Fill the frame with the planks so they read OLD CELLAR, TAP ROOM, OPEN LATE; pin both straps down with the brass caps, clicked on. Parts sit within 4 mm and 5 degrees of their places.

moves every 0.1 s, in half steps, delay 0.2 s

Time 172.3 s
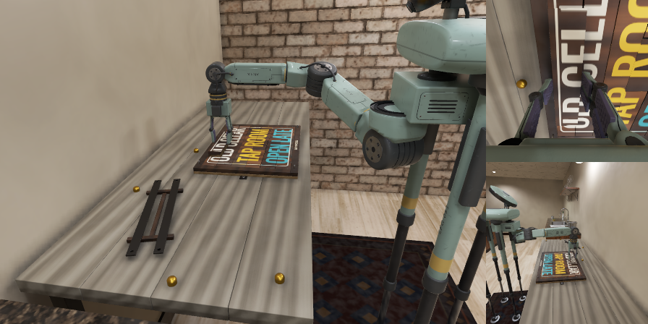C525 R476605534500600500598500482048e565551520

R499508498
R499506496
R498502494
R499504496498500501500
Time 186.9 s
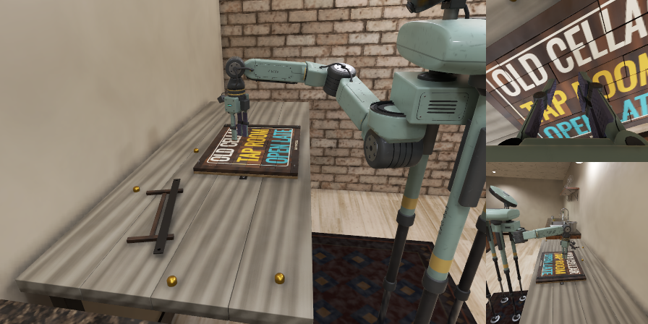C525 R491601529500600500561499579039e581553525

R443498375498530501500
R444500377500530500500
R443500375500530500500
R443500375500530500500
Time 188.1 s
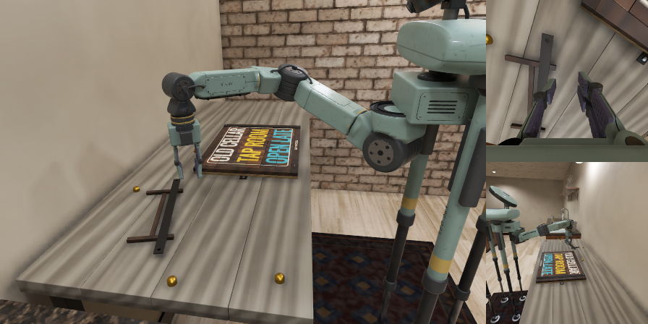C525 R457601452500600500596500526039e534548498

R467514429501518502500
R478518452501512502500
R490518480
R496514495
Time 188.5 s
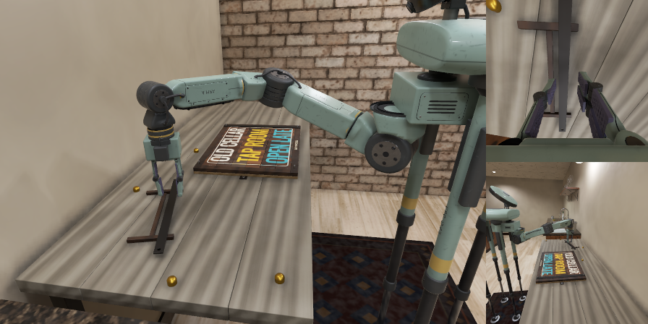C525 R447603430501600500600499509039e521550481

R500508500
R500504500
hold
hold
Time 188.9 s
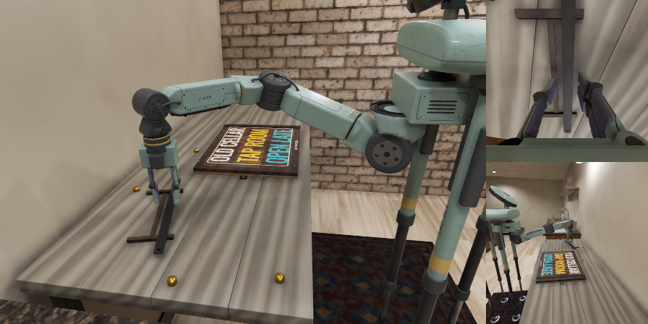C525 R447606429500600500600500508039e521550481

hold
R502522499
R504540499
R502542499499500498500
R500528500
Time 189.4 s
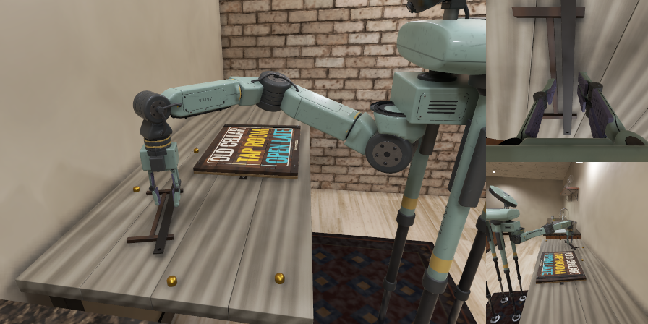C525 R447608429500600500600500508039e521551481

R500512500
hold
hold
R500500500500500500473
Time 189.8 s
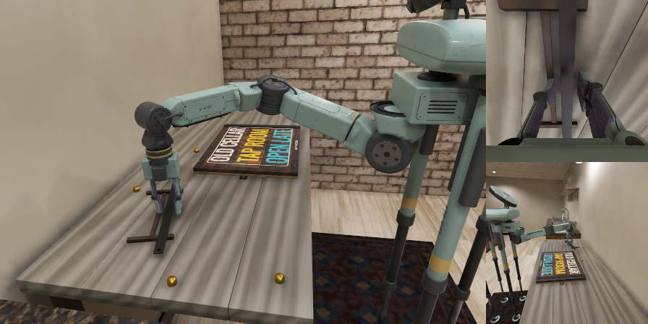C525 R447613429500600500600500508039e520554482

hold
hold
hold
hold
hold
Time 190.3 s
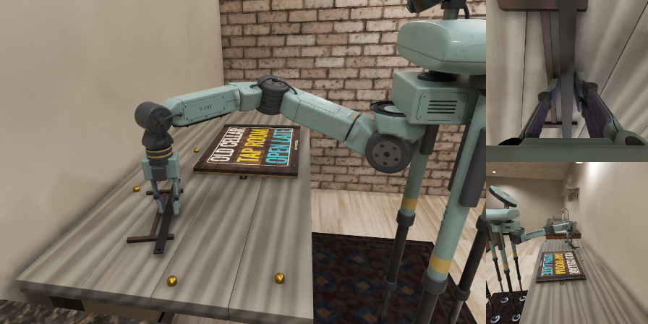C525 R447614429500600500600500508023e520554482

hold
hold
hold
hold
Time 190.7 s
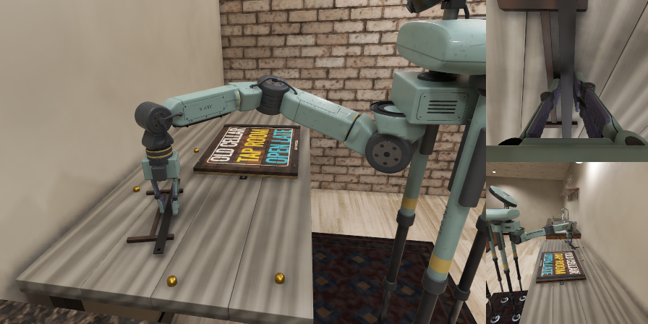C525 R447614429500600500600500508022e520554482

R500480500
R501462504
R513446515500492500500
R526448529500480500500
R546460551500468500500
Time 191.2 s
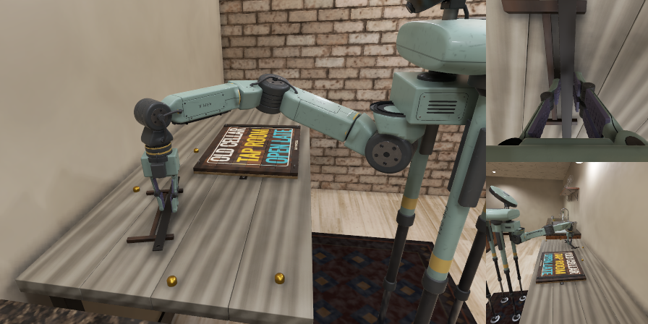C525 R447609429500600500600500508021e521551482

R559474567500458500500
R571488578500450500500
R577496585499444498500
R581500590499442498500e580518586
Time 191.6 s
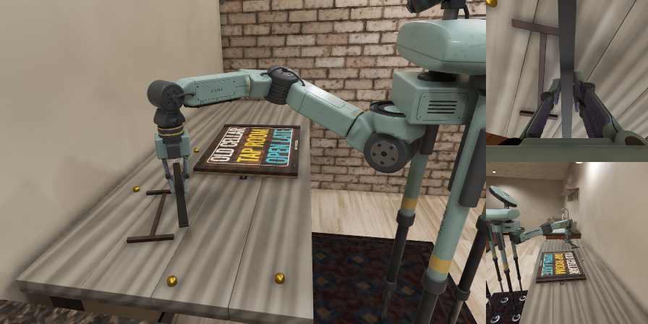C525 R456602438500600500596500529021e529548491

R579500590499442498500
R579500590499442498500
R581498590499442498500
R581498590499442498500
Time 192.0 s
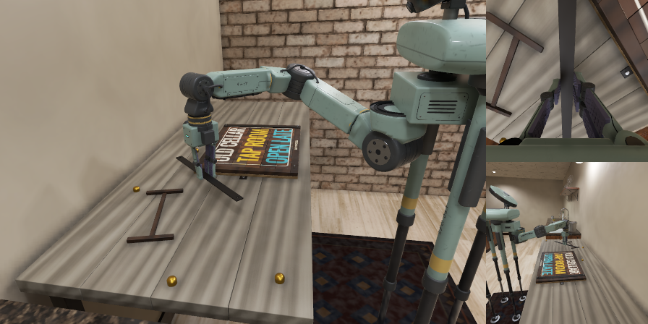C525 R474602459499600500573501568021e550551512

R581500590501444497500
R572504582501448497500
R562508570500454500500
R546514551500468500500
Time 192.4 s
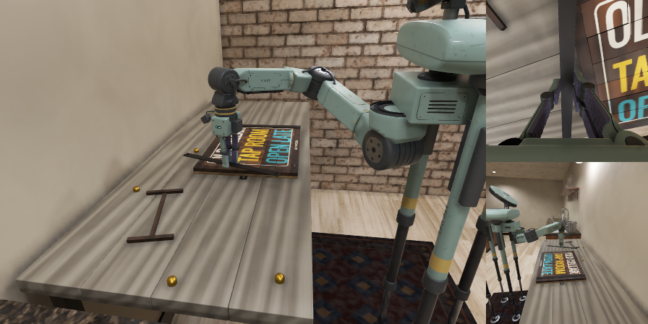C525 R490602477500600500539500592021e570556523

R530516535501480497500e539506511
R516516516501490497500e523486501
R506512505e512484498
R500506500e506490498
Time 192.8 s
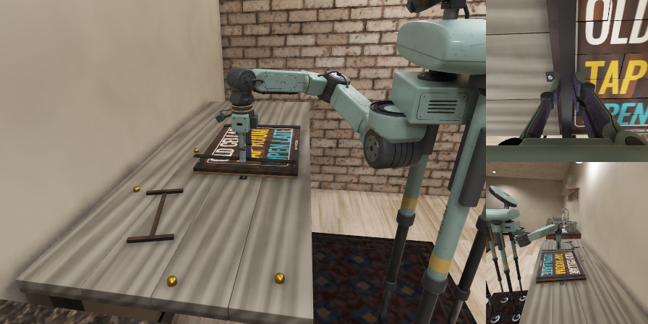C525 R499605487500600500519500598021e579558526

R500502500e502496499
Re502496499
hold
hold
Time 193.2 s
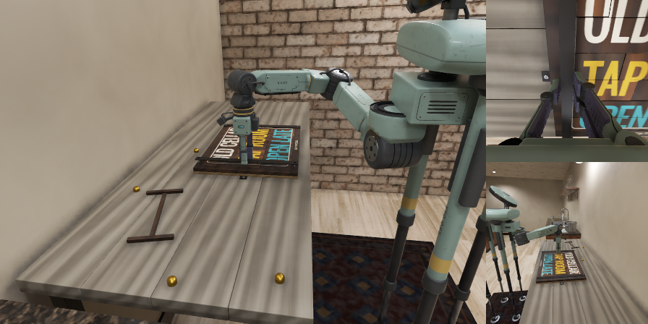C525 R499606487500600500518500598021e580557526

R500500500498498501500
R500502500
R500508500
R500512500
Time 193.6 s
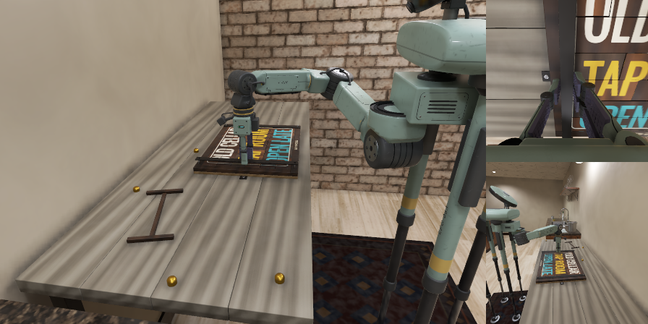C525 R499606487500600500518500598021e580557526

R500514500
R500510500
R500506500
hold
